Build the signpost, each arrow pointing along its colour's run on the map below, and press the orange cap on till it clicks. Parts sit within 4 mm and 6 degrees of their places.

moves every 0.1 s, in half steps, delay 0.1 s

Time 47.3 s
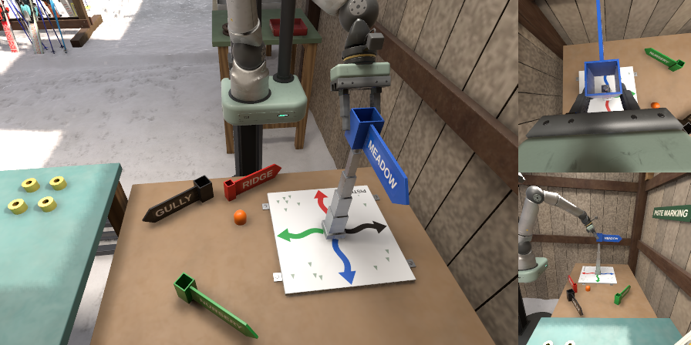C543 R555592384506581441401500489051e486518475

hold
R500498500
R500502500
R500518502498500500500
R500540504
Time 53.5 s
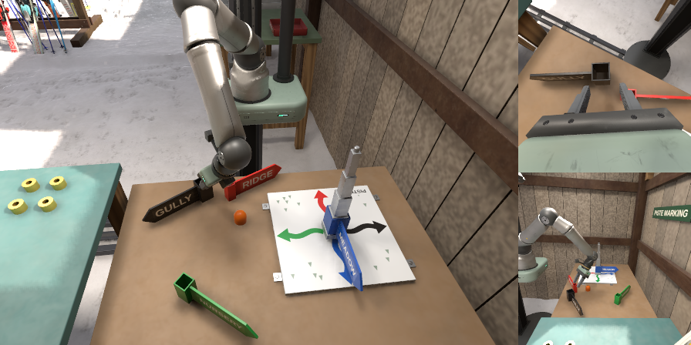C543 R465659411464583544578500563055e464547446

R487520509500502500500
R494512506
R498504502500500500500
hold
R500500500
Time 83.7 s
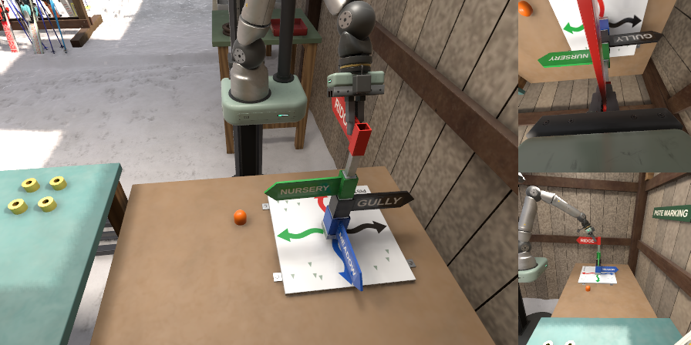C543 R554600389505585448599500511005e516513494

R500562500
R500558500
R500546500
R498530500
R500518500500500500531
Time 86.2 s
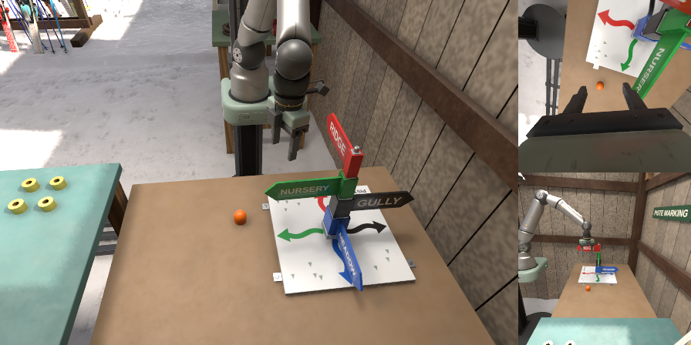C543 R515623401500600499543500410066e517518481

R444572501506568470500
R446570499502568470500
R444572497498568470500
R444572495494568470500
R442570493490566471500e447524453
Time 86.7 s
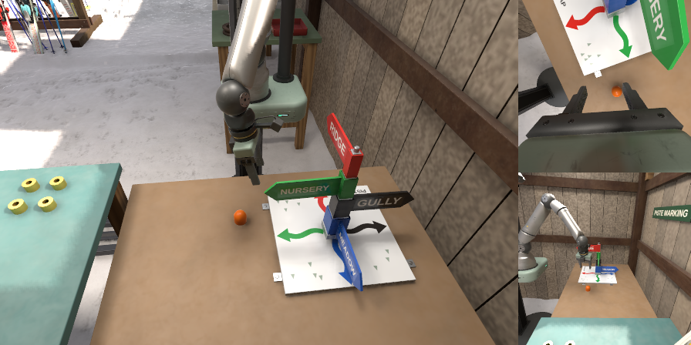C543 R500643401528596494478500402066e510524466

R444568491488564473500e447526455
R449568487485562475500e443530454
R459566483485552481500
R475562480489538487500
R491552481492524494500
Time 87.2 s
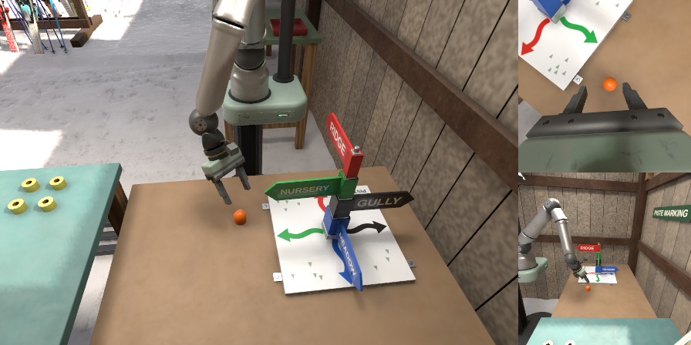C543 R486662397537586464430500429066e495532453

R501540484496512498500
R505526488498506500500
R504514492498502500500
hold
R502500498
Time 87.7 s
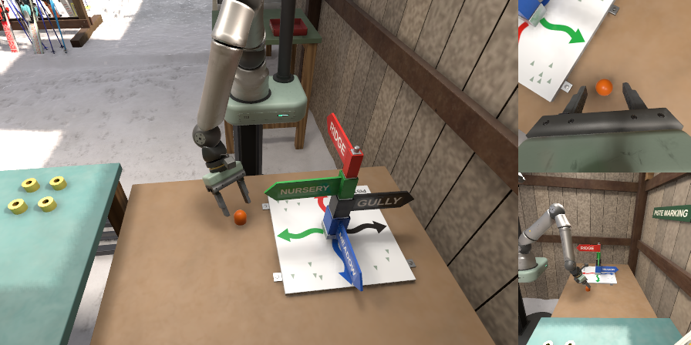C543 R486671394535584458424500435066e493539446

hold
hold
R504520496
R506540494
R506544492
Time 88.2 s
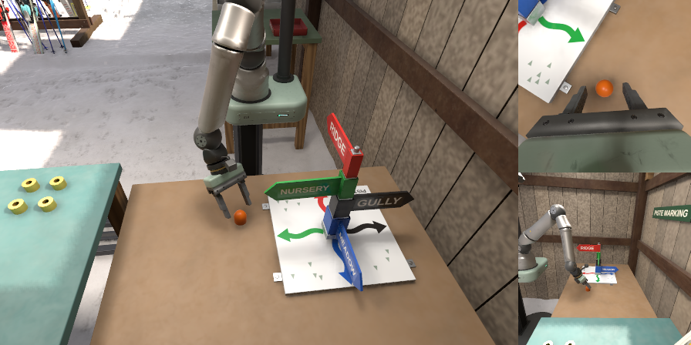C543 R487674394535584458424500435066e493541444

R504534494
R504524496
R504514496
R502506498
R500502500
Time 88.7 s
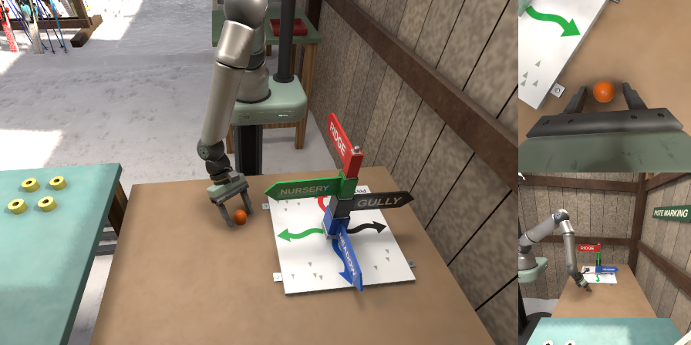C543 R488681392535584458424500435066e493548439

hold
hold
R500500500500500500460
R500500500500500500460
R500500500500500500460
R500500500500500500490
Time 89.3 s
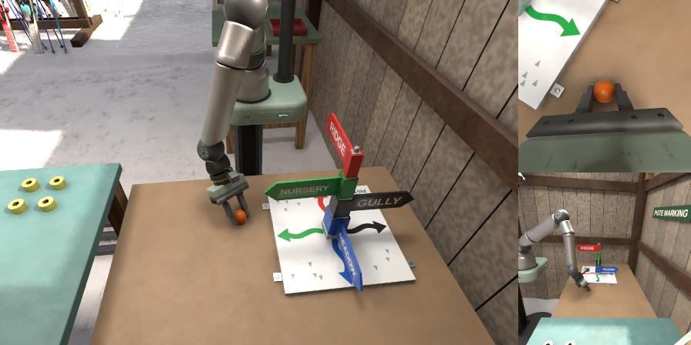C543 R488681392535584458424500435037e493548439

R500486500500500500490
R500462500500500500490
R502430500
R508398498
R516380497
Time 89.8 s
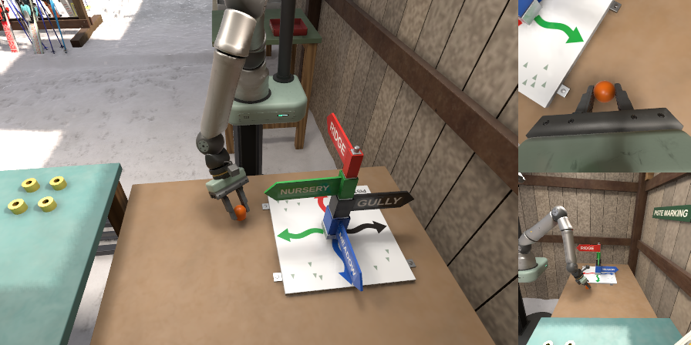C543 R489673392535584458424500435037e494541444

R526376496
R541382492
R555386491500502498500
R567392488500504498500
R579400487
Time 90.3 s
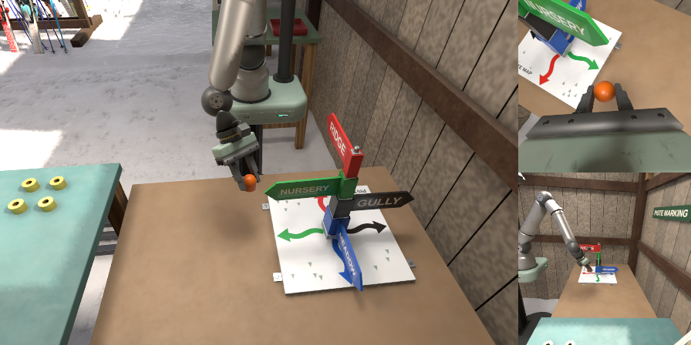C543 R498640391535584458423500436037e498521469

R583404485500502500500
R585406485500504500500
R587406485500504500500
R589408483500506500500
R593416484500508498500e526494530
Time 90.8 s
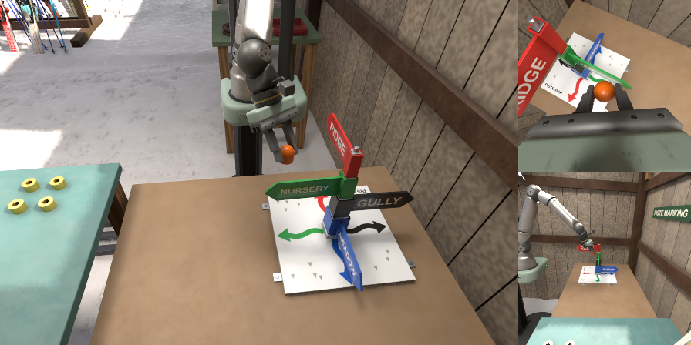C543 R521612387534584457422499438037e504513487

R601426482500508498500
R601444482500510500500
R591468483500514500500
R575490487500514498500
R555502489500512498500
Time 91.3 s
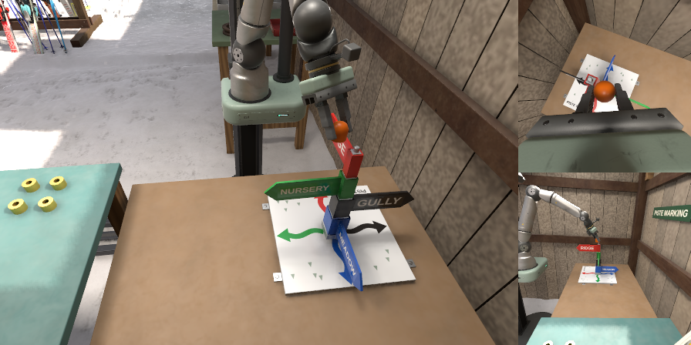C543 R547595382529584454416500445037e513513492

R533506492500508500500
R516504495500504500500
R508502498500502500500
hold
hold
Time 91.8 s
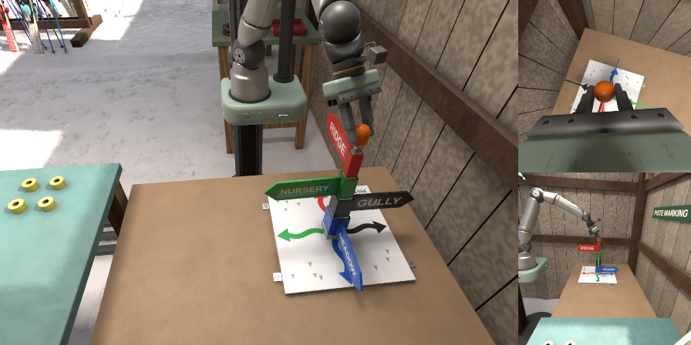C543 R556596380527584453413500451037e519515490

hold
R500510500
R500520502
R500526502
R500526500
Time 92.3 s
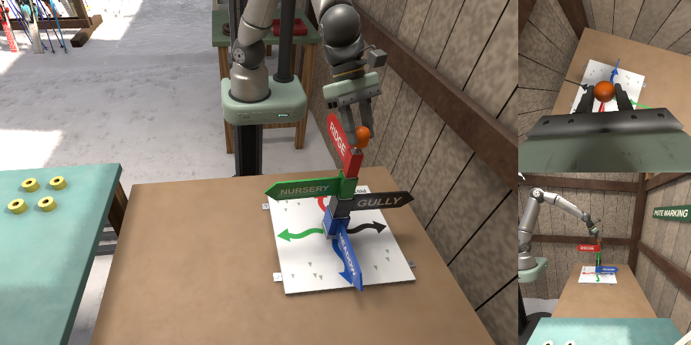C543 R556598381527584453413500451037e519515490

R500524500
R500522500
R500520500
R500520500
R500528502
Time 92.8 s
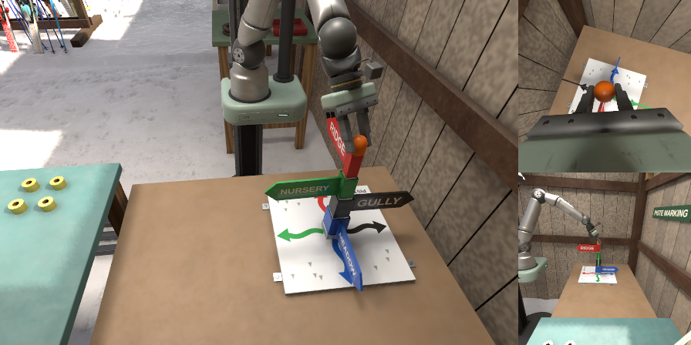C543 R556603380527583452413500451037e520516488

R500532500
hold
hold
R500520502
R500508502
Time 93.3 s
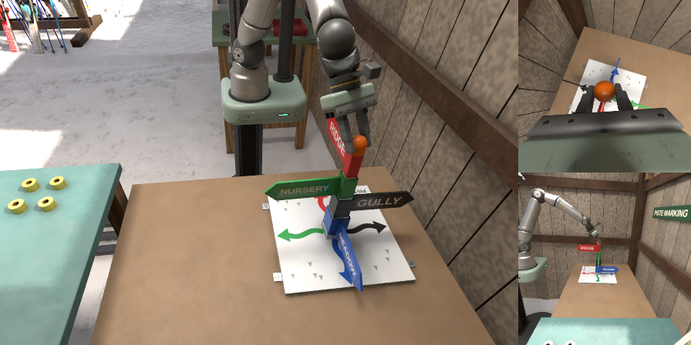C543 R556603380528583451413500451037e519516488

R500500502
R500494502
hold
hold
R500500502500500500500
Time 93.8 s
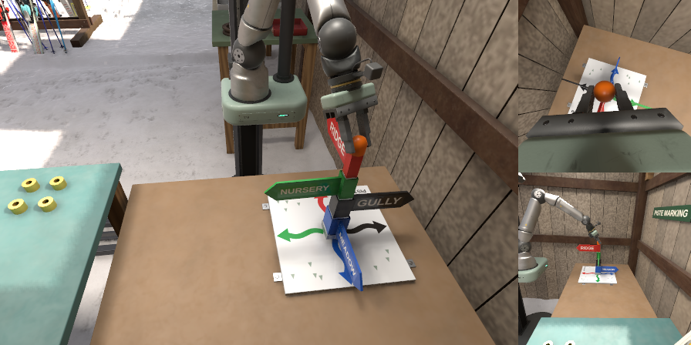C543 R556603380527584452413500451037e519516488

hold
hold
hold
R500500500
hold
hold
hold
R500500500500500500529
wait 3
R498494502
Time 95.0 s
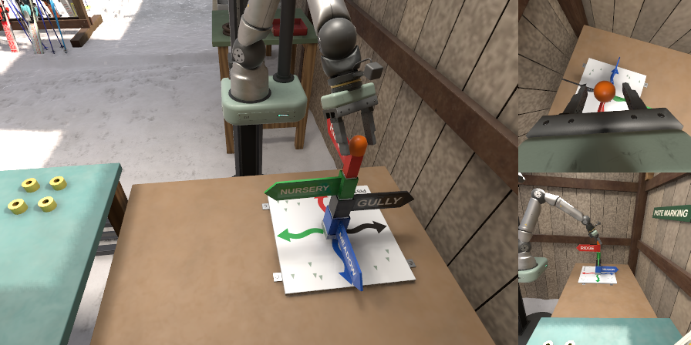C543 R556603380527584452413500451066e519516488

R495474510
R491448517502502500500
R486424525
R482412531500500500500
R482414529
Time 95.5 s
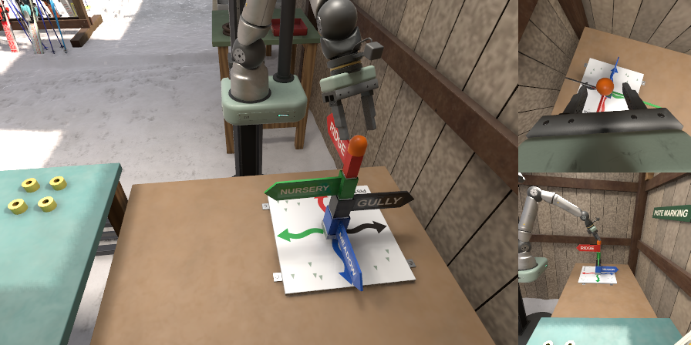C543 R554592384526584452412500452066e515513494

R485428523
R491448517
R493464512
R498480508
R500490504
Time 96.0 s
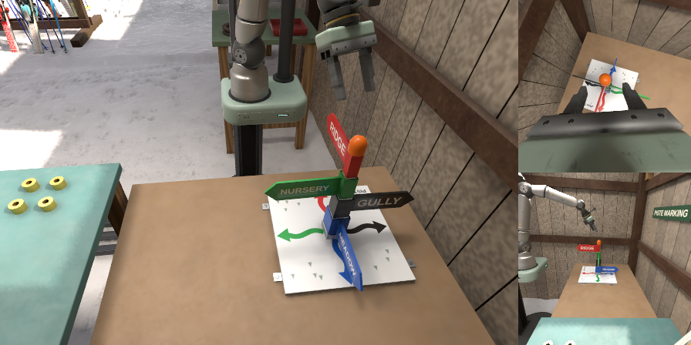C543 R550575390527584452413500452066e505509502

R500494502
hold
hold
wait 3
R500502500
hold
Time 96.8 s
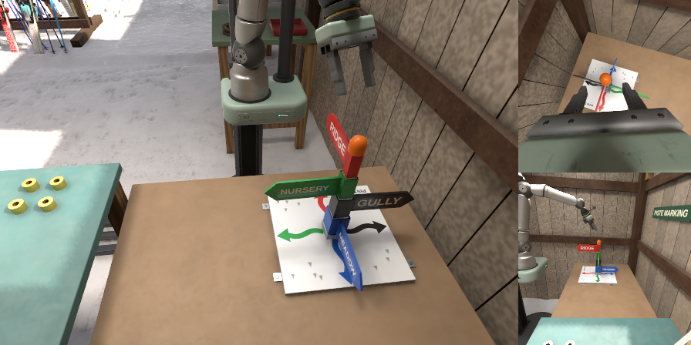C543 R550573391527584452413500452066e505509503

hold
hold
hold
hold
hold
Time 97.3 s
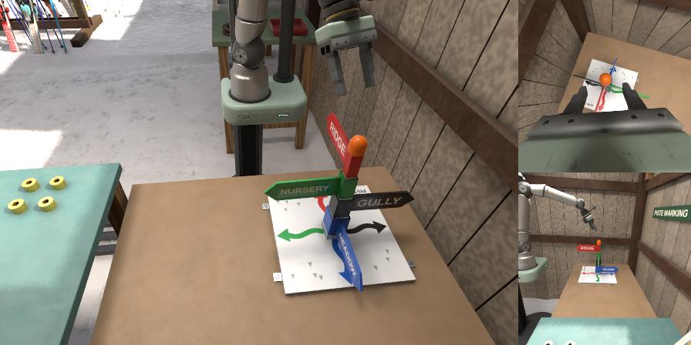C543 R550573391527584452413500452066e505509503

hold
hold
hold
hold
hold
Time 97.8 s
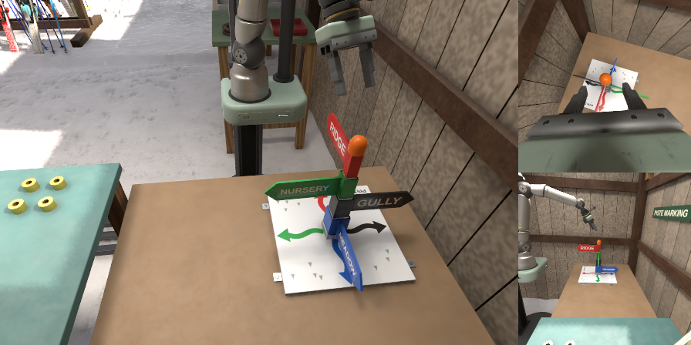C543 R550573391527584452413500452066e505509503

done
